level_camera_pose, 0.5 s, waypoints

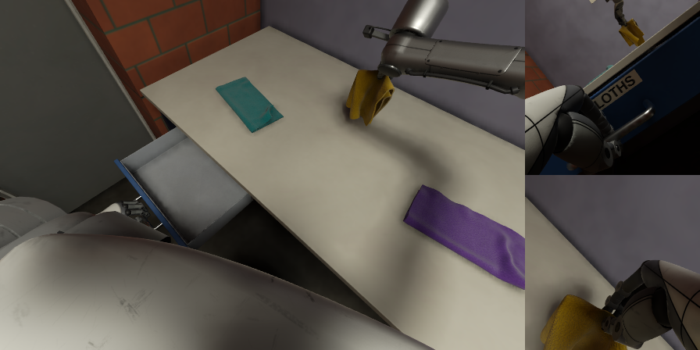R 361 404 609, 5 100 7, 50 -9 86, 0, tips 18 48 132, 26 64 136, 7 64 137, -11 56 131. L -402 711 274, 38 85 37, -60 53 -60, 0, tips 19 -50 131, 19 -59 135, 6 -54 133, -11 -57 131. Base. Head 22 58. Camera 1428, 0 85 53, 100 0 0
R590601402505600507550491586000t500500500i500500500m500500500r500500500 L399678319538585537440553440000t500500500i500500500m500500500r500500500 B500500500 E500500

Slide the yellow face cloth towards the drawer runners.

Rt503527486i496479492m499487494r500501500 L399677318538585537440553440000t502477488i503518492m500504498r500503498 B500500501
